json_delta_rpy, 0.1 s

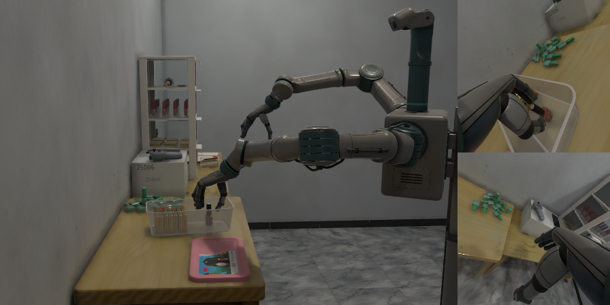R 648 -168 243, 0 0 -100, 100 9 0, 93, tips 15 -10 122, 21 103 119, 4 105 123, -13 105 119, -28 101 98. L 635 256 70, 10 2 -100, -99 -9 -10, 40, tips 15 -20 122, 21 -75 123, 4 -75 123, -13 -76 120, -27 -77 107. Camera -40 1522 487, 43 -89 -17, -90 -43 0

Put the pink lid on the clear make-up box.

{"left": {"position": {"x": 0.2, "y": 0.2, "z": 14.3}}}
